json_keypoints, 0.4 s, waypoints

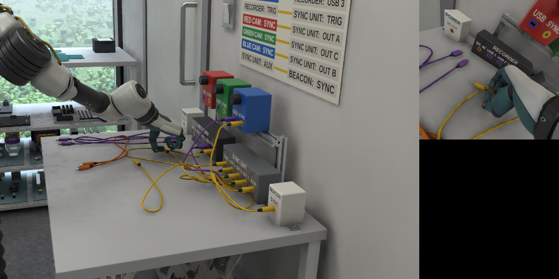R 331 -586 10, 17 7 -98, 73 -68 8, 6, tips 18 32 107, 18 63 108, 6 43 74, -10 40 66, -21 39 59. Base. Camera -856 -1208 494, 88 36 -31, 39 -92 3
{"arm": {"points": [310.6, -594.2, 128.2, 321.3, -577.5, 9.1, 340.5, -595.3, 11.2], "thumb": [17.6, 31.7, 106.5], "index": [17.9, 62.6, 108.2], "middle": [6.4, 43.2, 74.4], "ring": [-9.9, 40.3, 65.8], "little": [-21.4, 39.0, 59.1]}, "base": [0.0, 0.0, 0.000]}

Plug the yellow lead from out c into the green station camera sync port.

{"arm": {"points": [322.5, -598.8, 124.7, 326.2, -576.6, 6.1, 345.4, -594.4, 6.3], "thumb": [17.5, 31.8, 106.9], "index": [17.9, 61.7, 108.3], "middle": [6.3, 43.2, 74.1], "ring": [-10.0, 40.3, 65.7], "little": [-21.2, 39.5, 58.1]}, "base": [0.4, -0.4, 0.001]}
